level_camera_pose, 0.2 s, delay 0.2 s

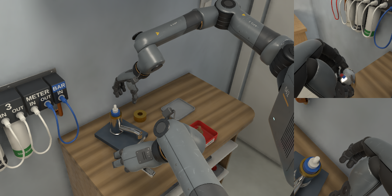R -68 629 823, 0 100 -1, -80 1 60, 62, tips 17 7 124, 27 85 125, 6 86 125, -16 86 121. L -40 613 512, -22 81 54, 92 -1 38, 32, tips 16 -22 123, 26 -71 124, 6 -70 125, -14 -43 57. Base. Camera 796, 1 61 79, 100 -2 0
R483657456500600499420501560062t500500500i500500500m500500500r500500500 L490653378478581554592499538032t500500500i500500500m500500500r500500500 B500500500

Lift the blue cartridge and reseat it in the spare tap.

R474653445500600499426501567062m500501500 L490653378478581554592499538017t507455480i498526491m500523490
